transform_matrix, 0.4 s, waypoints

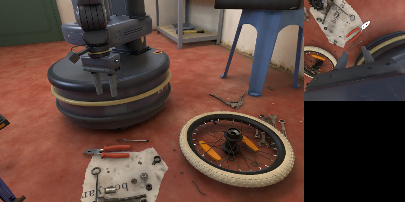R 288 248 262, 1 1 -100, 15 -99 -1, 46. Camera 696 697 543, -73 -49 -49, -53 85 -6
matrix: 0.989 0.149 0.009 0.288 0.148 -0.989 0.013 0.248 0.011 -0.011 -1.000 0.262; gripper: 0.046

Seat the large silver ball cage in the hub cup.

matrix: 0.826 0.562 0.040 0.374 0.561 -0.827 0.035 0.243 0.053 -0.006 -0.999 0.131
